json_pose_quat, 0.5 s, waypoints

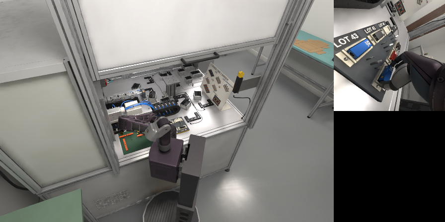R 179 -431 42, -16 22 -96, -80 -60 0, 25, tips 13 13 104, 13 64 105, 5 37 52, -8 36 47, -19 35 43. Base. Camera -116 544 1252, 19 -70 -69, -96 -27 0
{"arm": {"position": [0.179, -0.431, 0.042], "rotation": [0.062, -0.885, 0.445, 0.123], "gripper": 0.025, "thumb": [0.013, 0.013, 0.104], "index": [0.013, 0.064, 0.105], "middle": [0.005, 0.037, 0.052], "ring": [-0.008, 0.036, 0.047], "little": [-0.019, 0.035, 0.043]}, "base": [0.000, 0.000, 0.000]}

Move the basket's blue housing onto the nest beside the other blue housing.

{"arm": {"position": [0.180, -0.431, 0.046], "rotation": [0.064, -0.885, 0.445, 0.122], "gripper": 0.010, "thumb": [0.014, 0.029, 0.102], "index": [0.014, 0.049, 0.102], "middle": [0.005, 0.038, 0.053], "ring": [-0.008, 0.036, 0.046], "little": [-0.018, 0.034, 0.043]}, "base": [0.001, 0.000, 0.000]}
